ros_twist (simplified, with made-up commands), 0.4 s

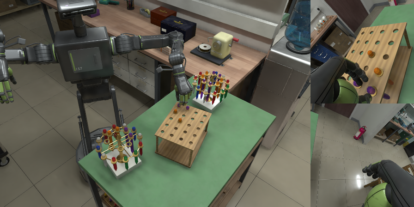R 397 -297 414, -1 0 -100, 100 0 -1, 96, tips 15 -12 123, 21 106 124, 4 106 125, -13 107 122, -28 104 102. L 406 448 193, 0 -1 -100, -99 -15 0, 23, tips 15 -28 125, 24 -65 125, 6 -66 126, -10 -40 66, -21 -39 59. Base. Camera 1297 84 1067, -71 18 -68, 25 97 0

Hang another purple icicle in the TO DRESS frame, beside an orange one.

right_twist: {linear: {x: 0.000, y: 0.000, z: 0.000}, angular: {x: 0.00, y: 0.00, z: 0.00}}
right_gripper: {position: 0.096}
right_thumb: {thumb_x: 0.000, thumb_y: 0.000, thumb_z: 0.000}
right_index: {index_x: 0.000, index_y: 0.000, index_z: 0.000}
right_middle: {middle_x: 0.000, middle_y: 0.000, middle_z: 0.000}
right_ring: {ring_x: 0.000, ring_y: 0.000, ring_z: 0.000}
right_little: {little_x: 0.000, little_y: 0.000, little_z: 0.000}
left_twist: {linear: {x: 0.000, y: 0.000, z: -0.010}, angular: {x: 0.00, y: 0.00, z: 0.02}}
left_gripper: {position: 0.023}
left_thumb: {thumb_x: 0.000, thumb_y: 0.000, thumb_z: 0.000}
left_index: {index_x: 0.000, index_y: 0.000, index_z: 0.000}
left_middle: {middle_x: 0.000, middle_y: 0.000, middle_z: 0.000}
left_ring: {ring_x: 0.000, ring_y: 0.000, ring_z: 0.000}
left_little: {little_x: 0.000, little_y: 0.000, little_z: 0.000}
cmd_vel: {linear: {x: 0.000, y: 0.000}, angular: {z: 0.000}}
